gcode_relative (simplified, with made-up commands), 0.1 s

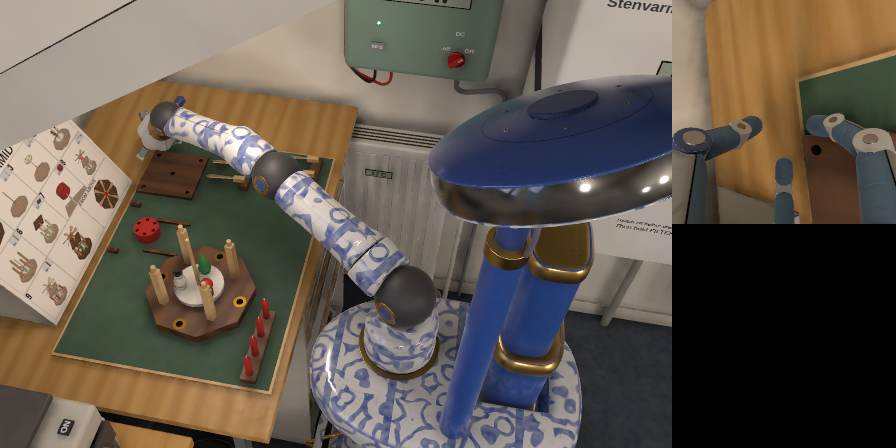R 738 -451 855, 47 -46 -76, -54 53 -65, 48, tips 0 -32 147, 28 16 147, -27 16 147. Base. Camera 52 721 2062, 12 -63 -77, -98 -19 0

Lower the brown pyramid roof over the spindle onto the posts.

G91 G1 X0.2 Y-0.3 Z-1.3 A-0.1 B0.1 C0.0 S47.6
